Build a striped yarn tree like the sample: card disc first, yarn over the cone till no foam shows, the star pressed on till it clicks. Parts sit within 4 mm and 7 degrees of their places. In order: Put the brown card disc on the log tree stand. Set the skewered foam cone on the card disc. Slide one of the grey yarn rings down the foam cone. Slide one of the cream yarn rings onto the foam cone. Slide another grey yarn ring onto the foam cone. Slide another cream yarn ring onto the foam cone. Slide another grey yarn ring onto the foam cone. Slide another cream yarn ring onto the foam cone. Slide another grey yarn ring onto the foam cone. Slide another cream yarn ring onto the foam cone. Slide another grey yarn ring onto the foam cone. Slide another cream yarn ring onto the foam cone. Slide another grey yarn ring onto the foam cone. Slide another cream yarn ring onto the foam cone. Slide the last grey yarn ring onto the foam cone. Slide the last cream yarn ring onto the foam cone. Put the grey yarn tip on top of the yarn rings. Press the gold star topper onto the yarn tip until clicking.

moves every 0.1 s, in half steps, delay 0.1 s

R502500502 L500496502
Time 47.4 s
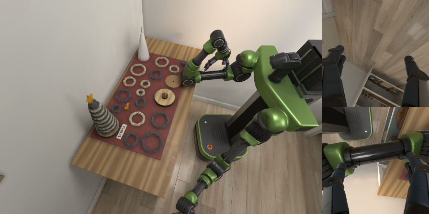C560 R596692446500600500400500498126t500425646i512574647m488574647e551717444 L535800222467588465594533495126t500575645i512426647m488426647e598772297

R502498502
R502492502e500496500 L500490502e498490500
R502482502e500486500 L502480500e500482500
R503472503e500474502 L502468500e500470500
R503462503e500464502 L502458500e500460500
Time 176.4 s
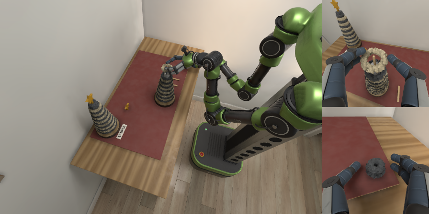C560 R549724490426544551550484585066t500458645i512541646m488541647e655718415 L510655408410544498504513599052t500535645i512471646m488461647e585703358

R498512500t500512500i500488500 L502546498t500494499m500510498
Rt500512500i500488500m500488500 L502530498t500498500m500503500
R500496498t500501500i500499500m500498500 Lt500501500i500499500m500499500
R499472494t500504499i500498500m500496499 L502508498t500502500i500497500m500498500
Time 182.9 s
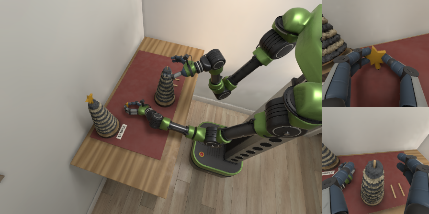C560 R512652406415536538536487592112t500435646i512564647m488563647e604707413 L448718383405514528531531590023t500522646i512483647m488482647e579710328

R519484541500448520500 L543360509i500507499m500506499
R526486544499448523500m500510496 L554356513500500498500i500503498m500507499
R531488551497448523500t500497499 L563356515i500502498m500507499
R537494559495448524500 L567358516t500497499m500507499
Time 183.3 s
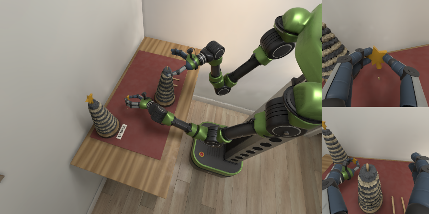C560 R514650412404526513511489599126t500417640i512582642m488582642e609710424 L454698385405514528532530590022t500524646i512485647m488485647e580710329

R543500575493450524500 L571360515500502498500m500507499
R550508590491450524500 L573360517t500497499i500501500m500508499
R554518607489452527500 L575360517m500504499
R559524622487452527500 L576362519500500498500t500493498i500503499m500506497
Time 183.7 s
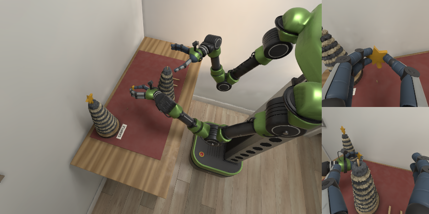C560 R520650423402514487485492599126t500416640i512582641m488583641e618713434 L464676387406516529533530590022t500525646i512486647m488487648e579710331

R560528634483454526500 L580364522t500490497i500506498m500508496
R560530638481456525500 L585370525t500488496i500508497m500510496
R554528626480460521500 L592376529
R545524605483466518500 L599386534m500510496
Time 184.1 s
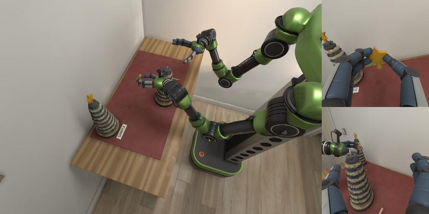C560 R528654443407500463463497593126t500416640i512582641m488583641e624713443 L476656391406517529533530589020t500523646i512486647m488487648e574706337

R531516569488478511500 L609398540t500491498i500506498m500509497
L618414546500500502500t500493498i500505498m500508497
L628438552501498504500
L629462556
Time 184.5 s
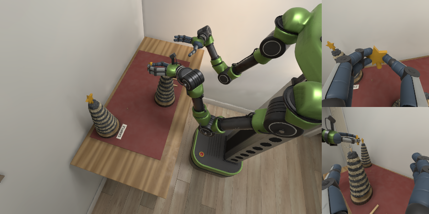C560 R533657454413491452452500588126t500416640i512582641m488583641e624712447 L493641398406516529533531589020t500524646i512486647m488487648e573703346

L613494549501498504500
L588516538
L554522521
L526516509
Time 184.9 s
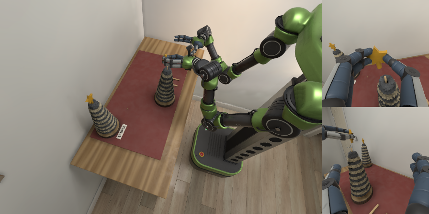C560 R533657454413491452452500588126t500416640i512582641m488583641e624712447 L509639406405514528531531590020t500524646i512486647m488487648e582705351

L511506502
hold
hold
hold
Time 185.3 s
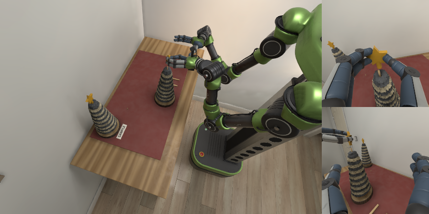C560 R533657454413492452452500588126t500416640i512582641m488583641e623712447 L511641407405514528531531590020t500524646i512486647m488487648e583706351

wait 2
R501498496 L501500494
R498498492
L501500494
hold
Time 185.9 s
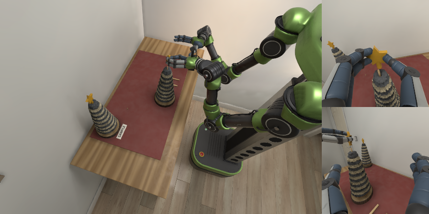C560 R533657454413492452452500588126t500416640i512582641m488583641e623712447 L511641407405514528531531590020t500524646i512486647m488487648e583706350

hold
hold
L501500496500500502500
L503504495501496506500
L503510493502492508500
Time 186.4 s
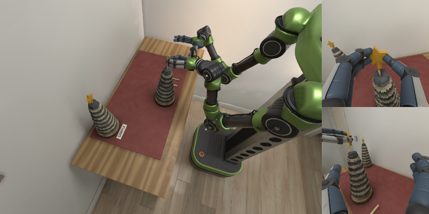C560 R533657453413492452452500588126t500416640i512582641m488583641e623712447 L511641406405514528531531590020t500524646i512486647m488487648e584707350

L505514493502488510500
L505512493500488510500
L503510495
L503508495
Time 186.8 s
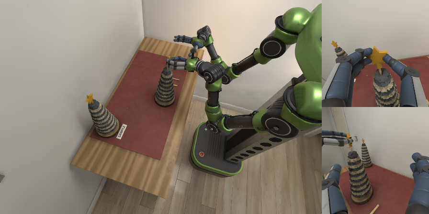C560 R533657453413492452452500588126t500416640i512582641m488583641e623712447 L511643406403509523525532592020t500524646i512486647m488487648e588709348

L501508496
L502508498
L502506498
L502506498
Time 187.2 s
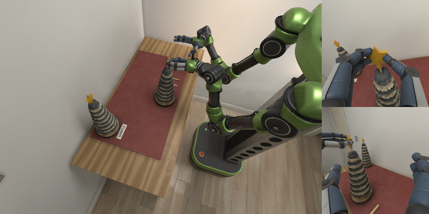C560 R533657453413492452452500588126t500416640i512582641m488583641e623712447 L511644406403508522523533592020t500524646i512486647m488487648e590710347

L502506498
hold
hold
hold
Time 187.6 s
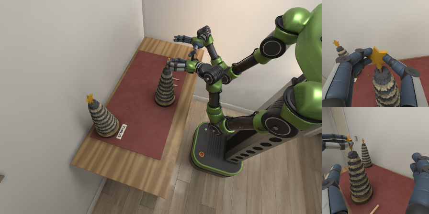C560 R533657453413492452452500588126t500416640i512582641m488583641e623712447 L511645406403508522523533592020t500524646i512486647m488487648e590710346

hold
L502502498t500488497i500509497m500512495
L502506498t500481493i500514494m500517492
L502512498t500479492i500515493m500518491
L502514498m500518492
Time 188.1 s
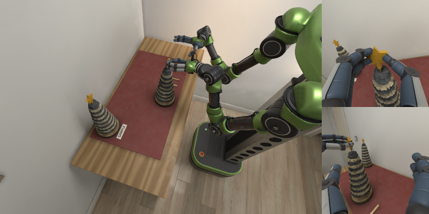C560 R533657453413492452452500588126t500416640i512582641m488583641e623712447 L511646406403508522523533592019t500523645i512487646m488487647e591711345

L501514496
L501514496
L500514498
L500516498
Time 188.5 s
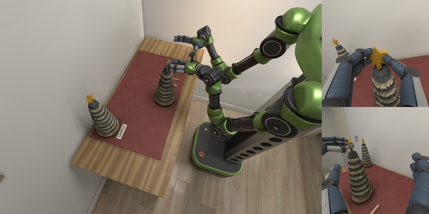C560 R533657453413492452452500588126t500416640i512582641m488583641e623712447 L511648406403508522523532592018t500523645i512487646m488487647e592711344

L500518498t500479492i500516493m500519492
L500522498t500476490i500518492m500521490
L500522498500500498500t500474489i500520491m500523489
Lt500473488i500522490m500524488
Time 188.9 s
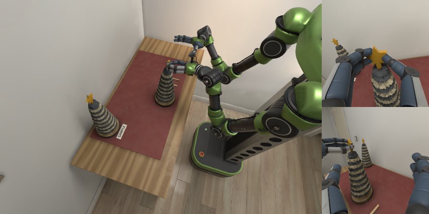C560 R533657453413491452452500588126t500416640i512582641m488583641e623712447 L511649405403506522522532592018t500522645i512486646m488487647e593712342

Li500521491m500523489
hold
hold
L500508498
L501496496t500480491i500516493m500518492
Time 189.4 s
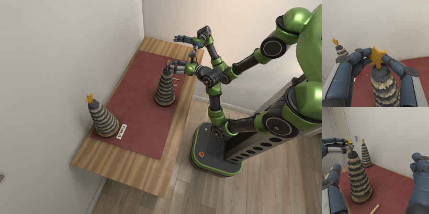C560 R533657453413491452452500588126t500416640i512582641m488583641e623712447 L511649406403506522522531592018t500521645i512486646m488487647e593712342

L501494496t500493498i500506498m500507498
L503492497t500501500i500499500m500499500
L503494497t500502500i500498500m500498500
Lt500503500i500497500m500497500
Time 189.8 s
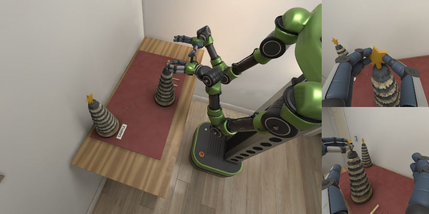C560 R532657453413492452452500588126t500416640i512582641m488583641e623712447 L511648406403508522523532592022t500524645i512485647m488485648e592712344

Lt500503500i500496500m500496500
R503498497 L505496495t500512500i500483500m500482499
L523492491500502502500t500522500i500478500m500474498
L540488487501502506500t500517500i500482500m500478498
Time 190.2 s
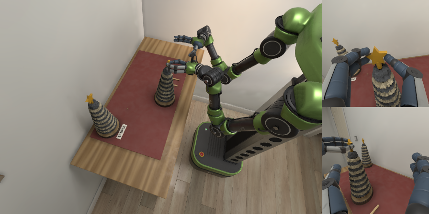C560 R533657453413492452452500588126t500416640i512582641m488583641e623712447 L512648405403508522523532592047t500535645i512471647m488471647e592712344

L538496488504508520500t500506500m500490499
L527504490509516531500t500497500m500499500
L510514488512524536500i500499500
L503514483513532534500
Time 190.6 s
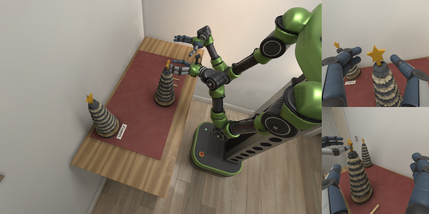C560 R533657453413491452452500588126t500416640i512582641m488583641e623712447 L517648404404495528525532591062t500541645i512462647m488461646e599715336

L500510471513538530500
L499502459511544524500t500499500
L496498435510548516500
L489494412508550510500
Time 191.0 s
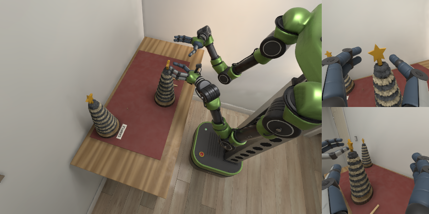C560 R533657453413492452452500588126t500416640i512582641m488583641e623712447 L516649400414481547540532586060t500539645i512462647m488462646e605717325

L482494385505548505500
L478494370503544503500
L479496372502536502500
L484496389500528502500
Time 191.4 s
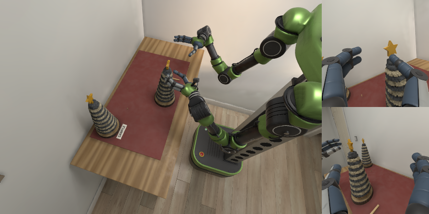C560 R533657453413492452452500588126t500416640i512582641m488583641e623712447 L513648382428478566559531575060t500539645i512462647m488462646e602717320

L492496426500518500500
L497498460
L501498485500504500500
hold
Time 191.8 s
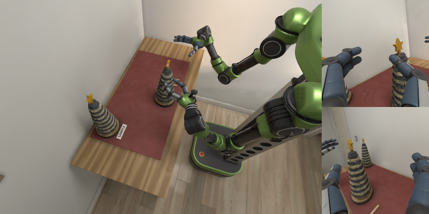C560 R533657453413492452452500588126t500416640i512582641m488583641e623712447 L512648373433478571564531570060t500539645i512462647m488462646e598717318

hold
hold
hold
hold
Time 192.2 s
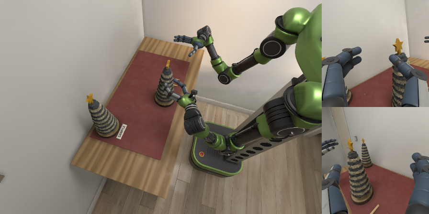C560 R533657453413492452452500588126t500416640i512582641m488583641e623712447 L512648373434478571564532570060t500539645i512462647m488462646e598717318

L502500500
hold
hold
hold
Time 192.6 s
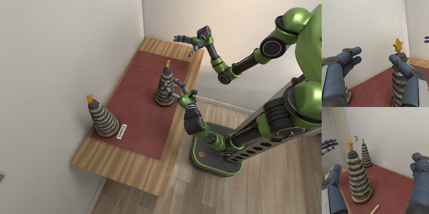C560 R533657453413492452452500588126t500416640i512582641m488583641e623712447 L512648373433478571564532570060t500539645i512462647m488462646e598717318

done
